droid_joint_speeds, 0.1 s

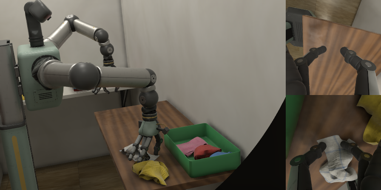R joints 124 76 -136 110 -78 3 -90, 411 -469 22, -4 -2 -100, -86 -52 5, 30, tips 0 -25 145, 23 101 131, 0 23 147, -23 102 129. L joints 126 49 -121 129 -73 16 -9, 423 236 122, 0 0 -100, 100 9 0, 29, tips 0 24 145, 23 -101 131, 0 -23 147, -23 -102 130. Torso joints 648. Base. Camera -3 -1859 686, 27 92 -27, 95 -30 -9

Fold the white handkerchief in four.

[-0.04, 0.00, -0.01, -0.02, 0.04, -0.02, -0.01, 0.75, 0.000, 0.000, 0.000, 0.000, 0.000, 0.000, 0.000, 0.000, 0.000, 0.000, 0.000, 0.000, 0.00, 0.00, 0.00, 0.00, 0.00, 0.00, 0.00, 0.76, 0.000, 0.000, 0.000, 0.000, 0.000, 0.000, 0.000, 0.000, 0.000, 0.000, 0.000, 0.000, 0.000, 0.000, 0.000, 0.00]
